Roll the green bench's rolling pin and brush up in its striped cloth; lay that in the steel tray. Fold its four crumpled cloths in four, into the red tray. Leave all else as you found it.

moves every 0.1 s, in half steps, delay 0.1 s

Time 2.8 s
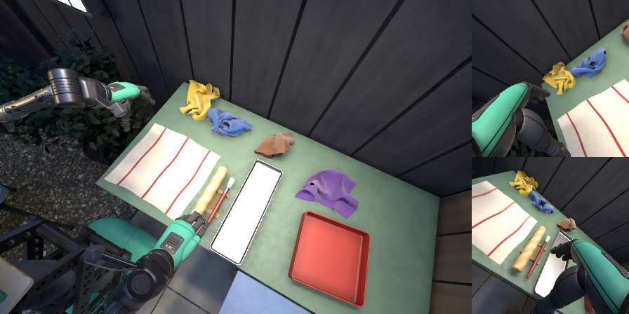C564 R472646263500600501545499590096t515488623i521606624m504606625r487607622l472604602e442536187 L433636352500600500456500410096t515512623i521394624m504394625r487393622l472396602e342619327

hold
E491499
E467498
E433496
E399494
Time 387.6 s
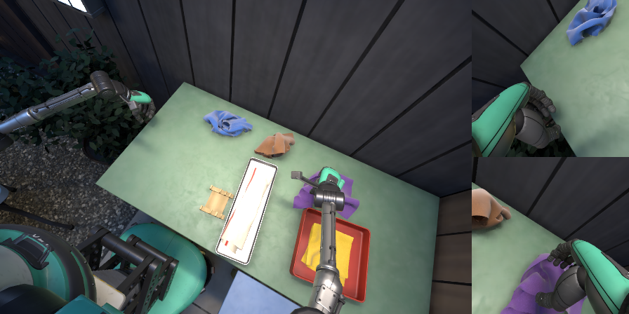C564 R583679313506599508559490580060t515509624i521585626m504584625r488586622l472586610e530599220 L419677379487598483442479421023t515472624i521435625m504435625r487434622l472432609e339628322

R506526508497500502500
R502532503497500502500
R502532503497502502500
R502536503496502501500
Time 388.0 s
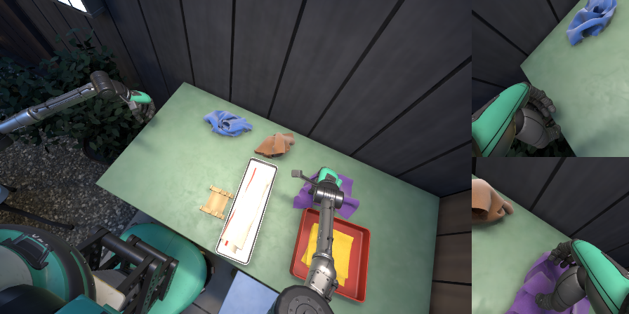C564 R584685315504600506560493580062t515508624i521586625m504585625r488586622l473588609e529601226 L419677379487598483442479421023t515472624i521435625m504435625r487434622l472432609e339628322

R502534503496500501500
R501530502
R500524500498500501500
R500516500
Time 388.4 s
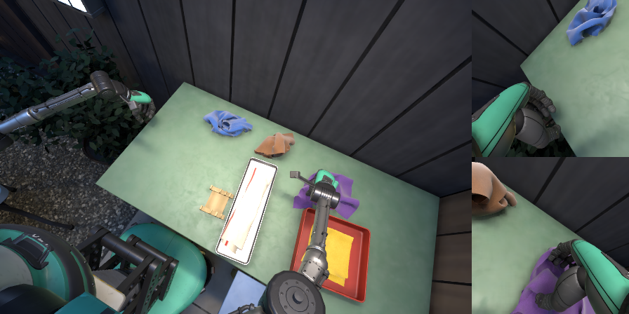C564 R584692315503600503560496580062t515508624i521586625m504585625r488586622l473588609e527606231 L419677379487598483442479422023t515472624i521435625m504435625r487434622l472432609e339628322

R502508499
R500502500
hold
Ri500500501
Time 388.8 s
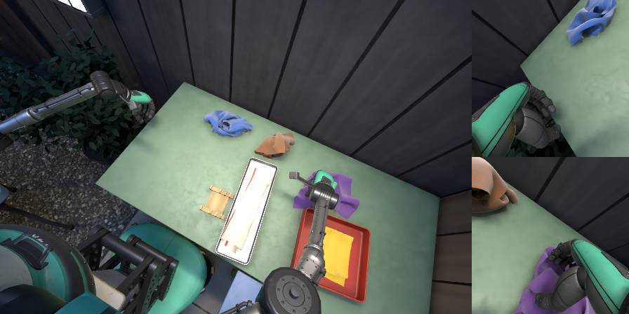C564 R584694315502600503560496580062t515508624i521586625m504585625r488586622l473588609e526607233 L419677379487598483442479422023t515472624i521435625m504435625r487434622l472432609e339628322

Rt500504500i500496501m500497500r500497500l500497500
Rt500506500i500494500m500495500r500495500l500495500
Ri500496500m500495500
Rt500505500i500496500m500495500r500495500l500496500
Rt500504500i500495500m500495500r500495500l500495500
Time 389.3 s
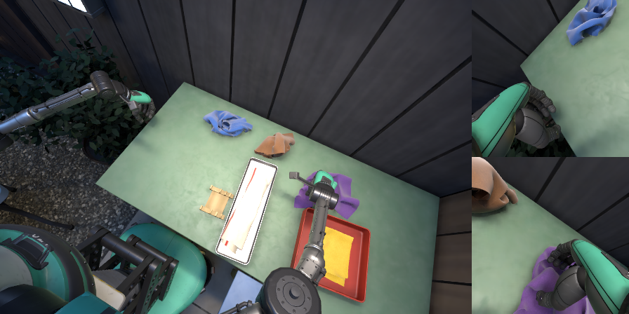C564 R584694315502600503560496580053t515513624i521581625m504581626r488582622l473583609e526607232 L419677379487598483442479422023t515472624i521435625m504435625r487434622l472432609e339628322

Rt500504500i500495500m500495500r500495500
Rt500504500i500494500m500495500r500495500l499496500
Rt500504500i500494500m500494500r500495500l499496500
Rt500504500i500494500m500494500r500495500l500495500
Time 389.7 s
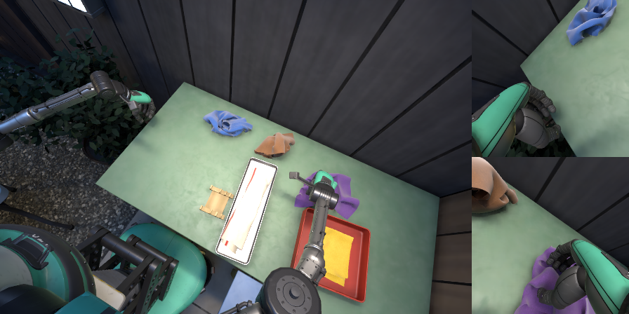C564 R584693315502600503560496580045t515516624i521576626m504576626r488577622l473578609e526607232 L419677379487598483442479422023t515472624i521435625m504435625r487434622l472432609e339628322

Rt500504500i500494500m500494500r500495500l500495500
Rt500504500i500494500m500494500r500495500l500495500
Rt500504500i500494500m500494500r500495500l500495500
Rt500505500i500494500m500494500r500495500l500495500
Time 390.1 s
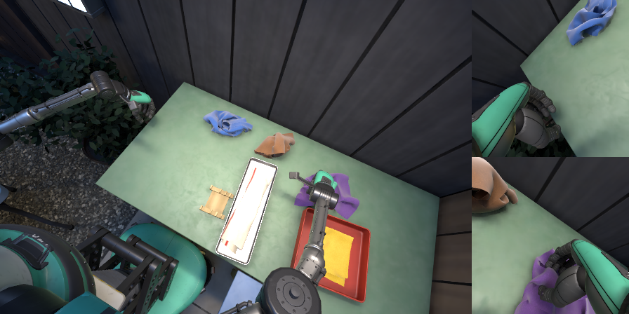C564 R584693315502600503560496580032t515521624i521567626m504568626r488570622l472572609e526607232 L419677379487598483442479422023t515472624i521435625m504435625r487434622l472432609e339628322

Rt500505500i500494500m500494500r500495500l500495500
Rt500505500i500494500m500494500r499495500l500495500
Rt500505500i500493500m500494500r499495500l500495500
Rt500506500i500493500m500494500r500495500l500495500
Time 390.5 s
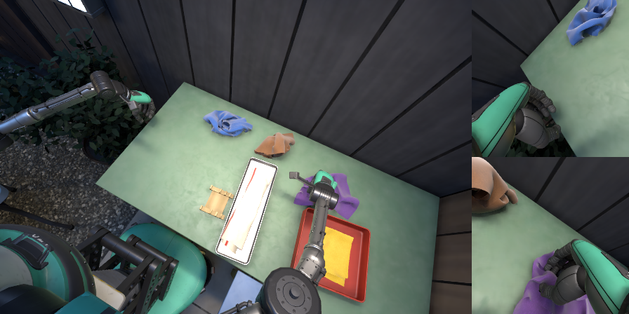C564 R584693315502600503560496580020t515526625i521560626m504561626r488563622l472565609e526607232 L419677379487598483442479422023t515472624i521435625m504435625r487434622l472432609e339628322

Rt500506499i500492499m500493499r500495500l500495500
Rt500506500i500492499m500493499r500495500l500495500
Rt500506500i500493499m500493499r500495500l500495500
Ri500494498m500494499r500494500l500495500
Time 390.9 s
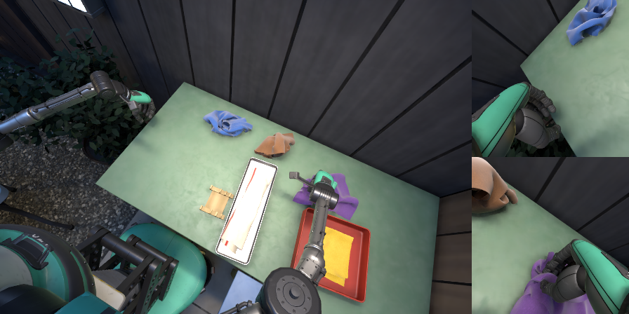C564 R584693315502600503560496580008t515530625i521553626m504554626r487557622l472559609e526607232 L419677379487598483442479422023t515472624i521435625m504435625r487434622l472432609e339628322

Rt500506499i500497499m500497499r500493500l500493500
Rt501514496i499493498m501496498r500493500l500493500
Rt502522493i499489496m501494497
R500498500t503530488i498484493m501491495
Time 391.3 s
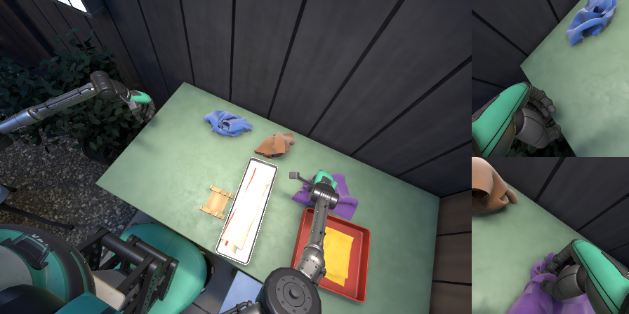C564 R584693315503600503560496580005t515531625i521551626m504552626r487549622l472551610e526607232 L419677379487598483442479422023t515472624i521435625m504435625r487434622l472432609e339628322

R500496500
R500492500i497485493m500490495
R499486498503500501500t504527489
R499480498
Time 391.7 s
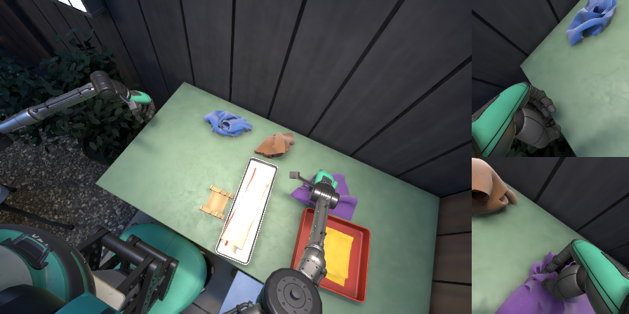C564 R584692315503600503560496580000t514535624i522549625m504551626r487547622l472549609e527607232 L419677379487598483442479422023t515472624i521435625m504435625r487434622l472432609e339628322

R499474498503498498500
R498470501505498497500t503527490
R497464499507498496500
R496460498507498496500t503527489
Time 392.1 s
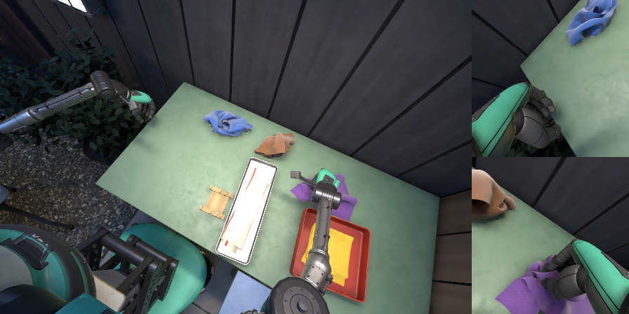C564 R584688315504600505559493580000t515536624i523550626m502551626r487547622l472549609e528604228 L419677379487598483442479422023t515472624i521435625m504435625r487434622l472432609e339628322

R497454495507498496500i496483492m503490495
R495450496507498496500e510472469
R493448497507498496500m502489495e509472470
R493452497505498497500
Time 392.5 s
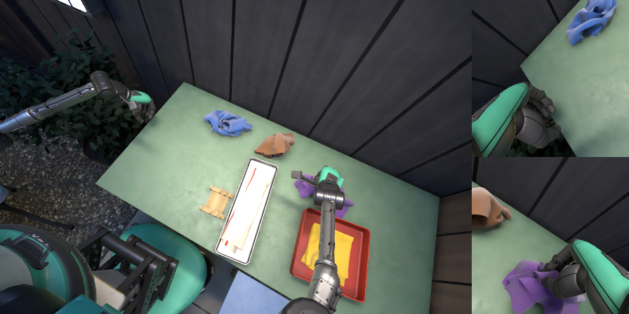C564 R584678315507599510558487581000t515537624i523550626m505552627r487547622l472549609e530599222 L419677379487598483442479422023t515472624i521435625m504435625r487434622l472432609e339628322

R496458498505498497500
R496468498
R497480499503498501500
R498492501
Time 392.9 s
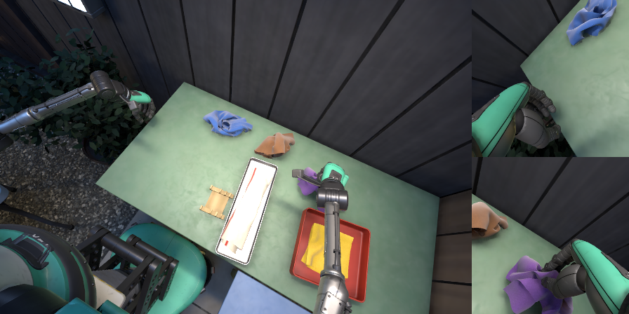C564 R583671315510599514556483581000t515537624i523551626m505552627r487547622l472549609e531596216 L419677379487598483442479421023t515472624i521435625m504435625r487434622l472432609e339628322

hold
hold
hold
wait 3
R499488498502500499500 L499496498499500498500t500505500i500494500m500494500r500494500l500494500
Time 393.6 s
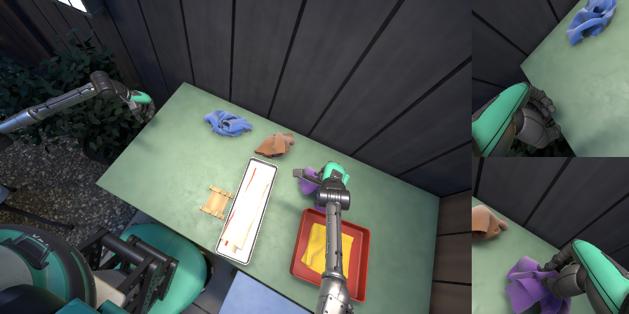C564 R582669315509599514556483581000t515537624i523551626m505552627r487547622l472549609e531595216 L419677379487598483442479422023t515472624i521435625m504435625r487434622l472432609e339628322

R499472498503500498500 L501494497499498496500t500511500i500488500m500488500r500490500l500489500
R498454497505498497500 L499488496497496492500t500516500i500484500m500485500r500486500l501488500
R495442496505498494500 L501486494496496491500t500516500i500485500m500485500r500485500l501487500
R491430497507496496500 L501482494494496487500i500490500
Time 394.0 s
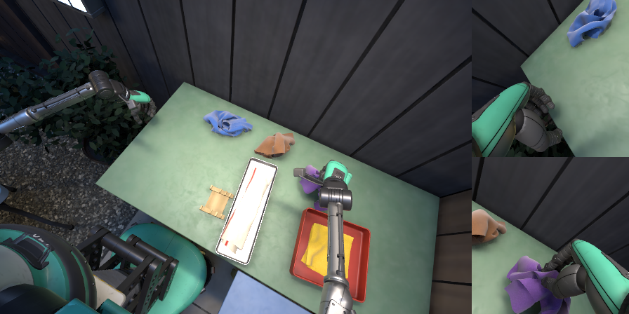C564 R582665314510598516556481581000t515537624i523551626m505552627r487547622l472549609e531594213 L419677378489598483442480421039t515480624i521426625m504426625r487426622l472423609e338628321

R489424498508496494500 L502482492494496485500l500496500
R489422498508496494500 L503480491494494485500l499497500
R485426496508496494500 L505482489494494485500
R482428498509496496500 L505482489494494485500l500499500
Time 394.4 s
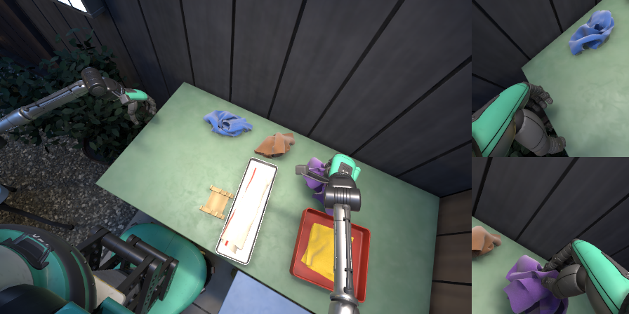C564 R580649314514597522552474581000t515537624i523551626m505552627r487547622l472549609e531591206 L420673377501598478443483420064t515493624i521414625m504414625r487413622l473412609e335629320

R480432499509496496500 L507482488494494485500
R474430501507494496500 L508482487493494483500
R466430504505492497500 L508480487492494481500
R457430508505490497500 L509480484491494480500
